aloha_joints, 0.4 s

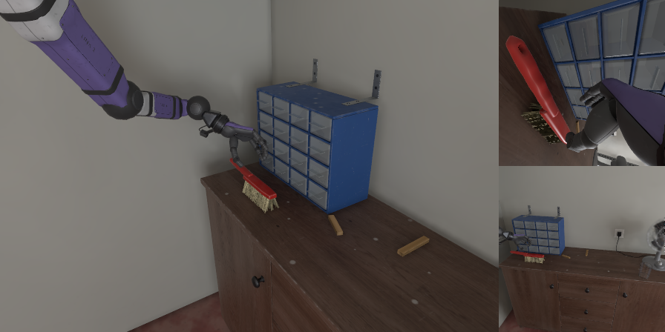R joints -45 30 47 77 -35 -40, 502 156 118, 0 -66 -76, 100 0 1, 66, tips 15 7 122, 21 87 123, 4 88 123, -12 89 119, -28 89 104. Torso joints 437. Camera 50 -705 579, 41 80 -44, 88 -48 -5
[-0.785, 0.524, 0.827, 1.343, -0.609, -0.691, 0.70, 0.015, 0.007, 0.122, 0.021, 0.087, 0.123, 0.004, 0.088, 0.123, -0.012, 0.089, 0.119, -0.028, 0.089, 0.104, 0.437]

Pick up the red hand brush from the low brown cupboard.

[-0.773, 0.507, 0.822, 1.316, -0.603, -0.663, 0.70, 0.015, 0.007, 0.122, 0.021, 0.087, 0.123, 0.004, 0.088, 0.123, -0.012, 0.088, 0.119, -0.028, 0.088, 0.104, 0.437]
